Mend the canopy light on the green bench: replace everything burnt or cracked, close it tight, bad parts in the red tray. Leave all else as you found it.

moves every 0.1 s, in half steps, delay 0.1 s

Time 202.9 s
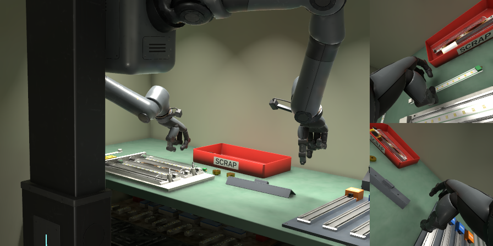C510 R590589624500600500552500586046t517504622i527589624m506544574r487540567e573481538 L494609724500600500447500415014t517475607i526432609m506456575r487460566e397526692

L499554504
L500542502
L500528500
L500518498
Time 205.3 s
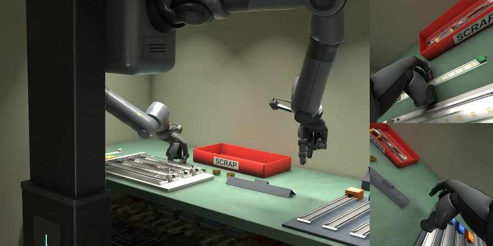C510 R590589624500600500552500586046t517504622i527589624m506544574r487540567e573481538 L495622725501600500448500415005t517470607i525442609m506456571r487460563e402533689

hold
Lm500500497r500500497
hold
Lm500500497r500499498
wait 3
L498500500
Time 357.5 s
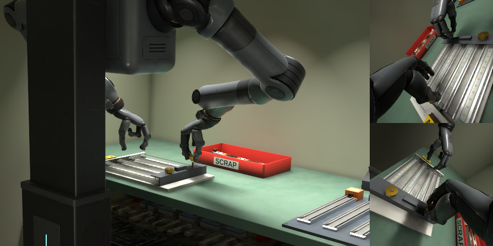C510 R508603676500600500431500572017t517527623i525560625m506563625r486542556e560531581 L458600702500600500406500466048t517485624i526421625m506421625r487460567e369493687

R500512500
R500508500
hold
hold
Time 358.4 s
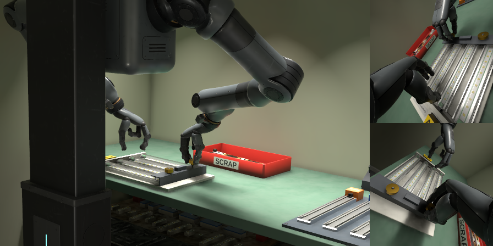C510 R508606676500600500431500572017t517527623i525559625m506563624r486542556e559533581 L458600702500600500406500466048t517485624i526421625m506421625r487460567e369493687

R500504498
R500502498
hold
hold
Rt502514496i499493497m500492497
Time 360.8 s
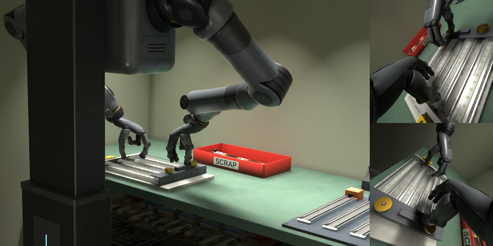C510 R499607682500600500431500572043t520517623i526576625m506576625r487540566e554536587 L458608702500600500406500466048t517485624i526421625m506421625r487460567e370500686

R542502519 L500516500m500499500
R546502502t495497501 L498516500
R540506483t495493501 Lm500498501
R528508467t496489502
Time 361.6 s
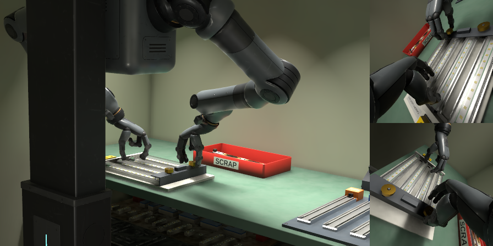C510 R505607677500600501431499572046t514513624i526576625m506576625r487540566e557534583 L459609702501600501406501466048t517488623i526422624m506424623r487460567e370502686

R460502525t502504500 Lt500497500i500498501m500494502
R478502544t501506499 Lm500494502
R504502547 Lt500497500
R527500538t498504499 Lm500494502
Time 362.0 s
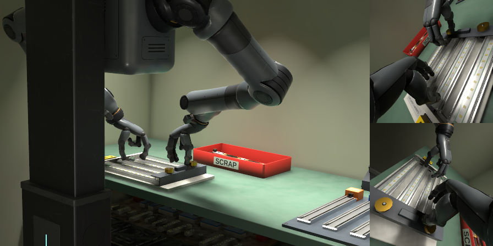C510 R498607682500600500431500572044t520515624i526576625m506576625r487540566e554536587 L458609702501600501406501466048t517486623i526421625m506422624r487460567e369503686

R543500524 Lm500494502
R546502504t494498500 Li500499500m500494502
R542506485t494493501 Lt500498500
R532506468t496489501 Lt500498501m500493503
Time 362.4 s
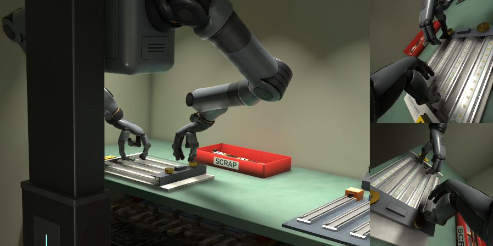C510 R504606685499600501431499572032t517528622i526576625m506576625r487540566e555533590 L458609702501600501406502466048t517486623i526421625m506422624r487460567e369503685

R516506456t498485502
R492508453t502484502 L498516500
R467506461t506489501
R456500496t505498501 Lt501497500m500491503
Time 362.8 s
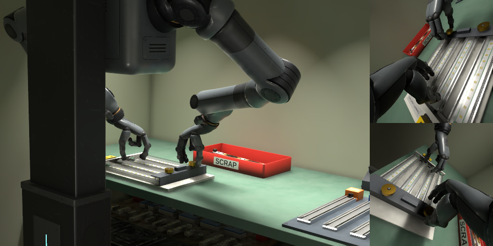C510 R506607677500600501431499572046t513514624i526576625m506576625r487540566e558533584 L458609702500600501406501466048t516486624i526421625m506423624r487460567e369502686

R458502525t503504500
R478502544t501506500 Lm500491502
R506502547 Lm500490503
R527502538 Li500501500
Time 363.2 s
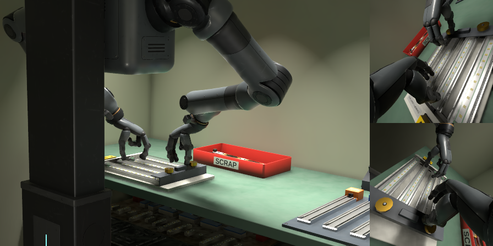C510 R498607682500600500431500572044t520516624i526576625m506576625r487540566e554536587 L458609702501600501406501466048t517485624i527420625m506422624r487460567e370502686

R543502526t495501500 Lt501498499m500490502
R548504506
R544506486t494493500
R530506468t496489500
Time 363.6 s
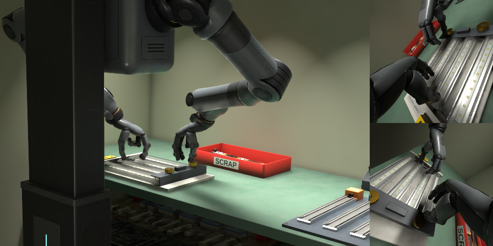C510 R504606685500600501431499572032t517527623i526576625m506576625r487540566e554534590 L458609702501600501406501467047t517485623i526421625m506421624r487460567e369502686

R516508456t499485501 Lm500490503
R492508453t503485501 Li500499500
R467506461t506490501 Lm500489503
R456500494t504498501 Lm500488503
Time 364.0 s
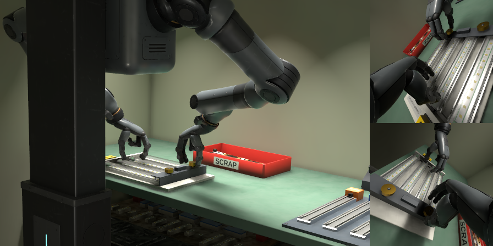C510 R506607677500600501431499572046t514513623i526576625m506576625r487540566e557534584 L458609702501600501406501466047t517486623i526422625m506422624r487460567e369502685

R460502525t502504501 Lt501498501
R480502544t501506500 Lm500488503
R506502547
R527500538 Lm500488503
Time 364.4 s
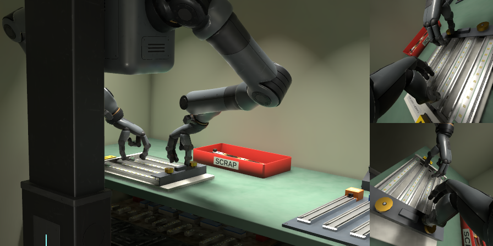C510 R499607681500600500431500572044t519515624i526576625m506576625r487540566e554536587 L458609702501600501406501466047t517485624i526421625m506422624r487460567e369502686

R543502526t496502500
R546504506t495498500 Lm500488503
R542506487t494494501 Lt500501500
R528508483t496489501
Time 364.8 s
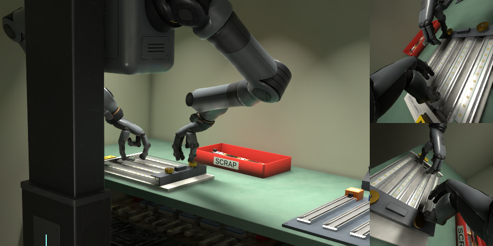C510 R504606685499600501431499572032t517528622i526576625m506576625r487540566e554534590 L458609702501600501406501467047t517484624i526421625m506421624r487460567e369502686

R516508488t498485502
Rt501485501
R502506496t503488501 Lm500487503
R501504496t504492500 Lm500486503
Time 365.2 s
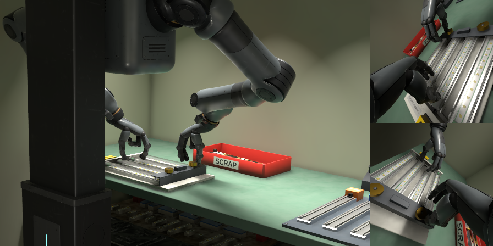C510 R507607684500600501431499572044t512516623i526576625m506576625r487540566e556533588 L458609702501600501406501466047t517485624i526421625m506422624r487460567e369502686

R504504482t505496500
R502504466t505499500 Lt500501499
R487502462t505502500e510502469
R472502470t501506500 Lm500485503
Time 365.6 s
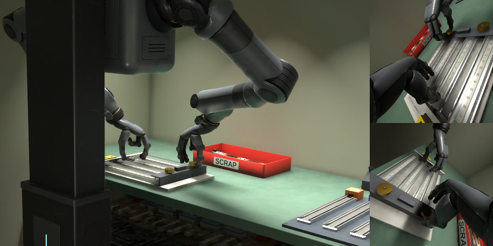C510 R507607679500600501431499572049t517510624i526576625m506576625r487540566e557534585 L458609702501600501406501466048t517485623i526421625m506422624r487460567e369502686

R460502497t499506500
R462502525 Lt500500501
R480502544t499503500 Lm500484503
R504502549
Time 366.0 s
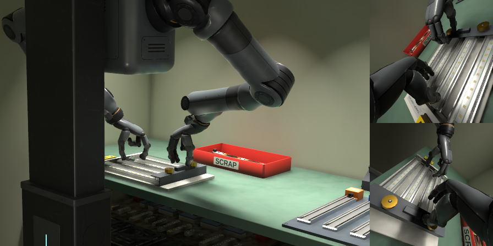C510 R499607679500600500431500572043t517516624i526576625m506576625r487540566e555536585 L458609702501600502406502466048t517486623i526421625m506422624r487460567e369503685

R527502540
R543502524t497500500
R546504504t496497500
R542506485t495493501 Lt500501500
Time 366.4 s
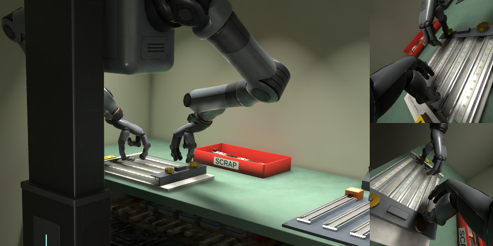C510 R503606686500600501431499572034t519525623i526576625m506576625r487540566e554534591 L458609702501600501406502466048t517485624i526421625m506421624r487460567e369503685

R532508468t496488501
R518508456t498484502
R492510451t502481502 Lm500484503
R467510459t507485502
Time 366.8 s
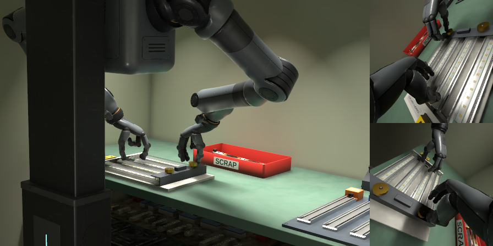C510 R508606680500600501431500572041t510518623i526576625m506576625r487540566e557533586 L458609702501600501406501466048t517486624i526421625m506422624r487460567e369502685

R456502494t506496501 Lm500483503
R460502527t502504500 Lm500483503
R480504544t501507500 Lm500483503
R506502547t500507499
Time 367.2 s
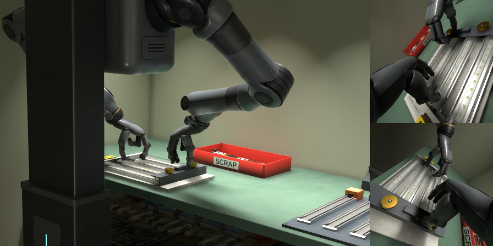C510 R499607679500600500431500572047t517512624i526576625m506576625r487540566e554536585 L458609702501600502406502466048t517485624i526421625m506422624r487460567e369503685

R527500538
R543500526t495503499 Lm500483503
R548504506t494498500
R544506486t494494501
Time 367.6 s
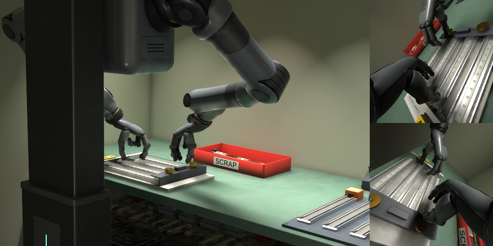C510 R503606686500600501431499572035t520525623i526576625m506576625r487540566e553535591 L458609702501600501406502466048t517485624i526421625m506421625r487460567e369503685

R532508468t495490501 Lt500502500
R516508458t498485502
R492510453t502482502 Lm500482503
R469510458t506485502
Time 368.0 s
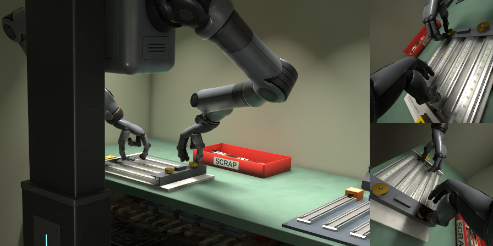C510 R508606680500600501431499572039t509520623i526576625m506576625r487540566e557533586 L458609702501600501406502466048t517486624i526421625m506422624r487460567e369502685

R455506490t507494501
R458502525t503502500
R480502546t502506500 Lt500500499
R506502549 Lm500481502
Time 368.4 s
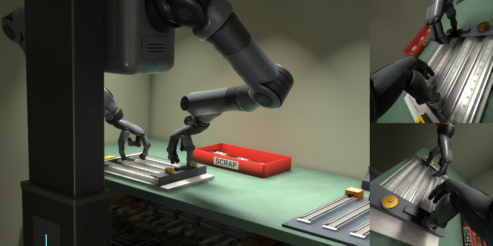C510 R499607679500600500431500572048t516512624i526576625m506576625r487540566e554537584 L458609702501600502406502466049t517486624i526421625m506421624r487460567e369503685

R529502540t499505500
R545502528 Lt500500501
R553504515t494499500e518480504 L502516502
R553506499t494495500e521482495 Lm500483503
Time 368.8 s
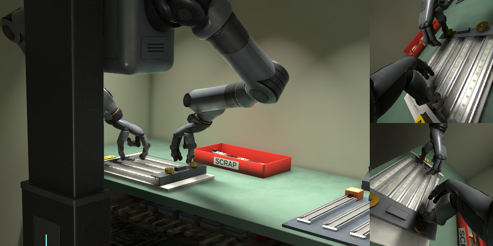C510 R503607686500600501431499572036t519523623i526576625m506576625r487540566e553535591 L457609702502600502406502466050t517486623i526421625m506420624r487460567e369503685

R541506477t496493500 Lt500499500
R527504463500498500500t499494500
R512502471500490500500t501498500
R504504488500480500500t502500500 Lt500498500
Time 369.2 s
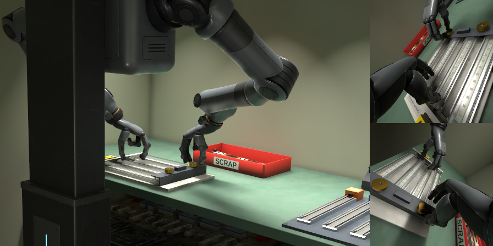C510 R510607681500600501430499571043t515517623i526576625m506576625r487540566e557532587 L458609702501600502406502466049t517487624i526421625m506421624r487460567e369503685

R501502496498464500500
R499502492498448500500
R499502490500440500500
R497502490500442502500 Lt500498500
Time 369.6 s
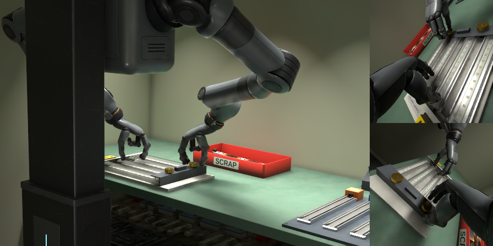C510 R510607678501600501412500547042t516517623i526576625m506576625r487540566e559528590 L458609702501600501406502466049t517486624i526421625m506421624r487460567e369503685

R499502492498454502500
R500502498498472500500
R502502500498486500500
Lt500497499
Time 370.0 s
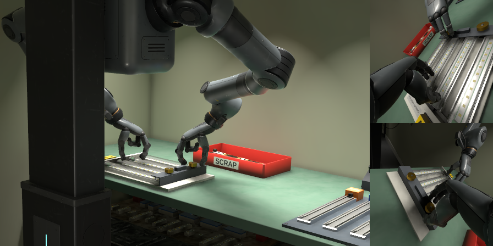C510 R509607676500600501402500520042t516517623i526576625m506576625r487540566e557527596 L458609702501600501406502466049t517486624i526421625m506421624r487460567e369503685

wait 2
Lt500499500
Lt500501501
R505504507
R507506509 Lt500502501m500482504
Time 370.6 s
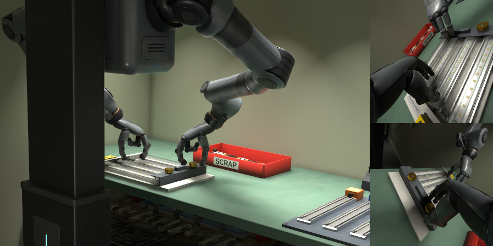C510 R509607676500600500402500519042t516517623i526576625m506576625r487540566e557526597 L458609702501600502406502466046t517484623i526421625m506421624r487460567e369503685

hold
Lt500503500
hold
Lm500481503
